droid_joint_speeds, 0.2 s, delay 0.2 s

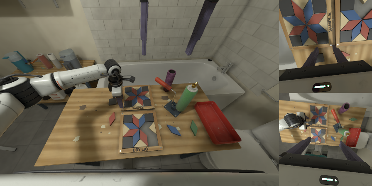R joints 136 19 -107 81 -47 98 -123, 432 -84 430, 0 0 -100, 0 -100 0, 128. L joints 75 27 -87 86 -103 85 -24, 495 118 61, 0 0 -100, -99 -13 0, 62. Torso joints 379. Base. Head 0 50. Camera 147 0 563, 64 0 -77, 0 -100 0

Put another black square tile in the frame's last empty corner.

[0.00, 0.00, 0.00, 0.00, 0.00, 0.00, 0.00, 0.00, -0.05, 0.14, 0.01, -0.26, 0.01, -0.13, -0.36, 0.52, 0.000, 0.000, 0.000, 0.00, 0.00, 0.00]
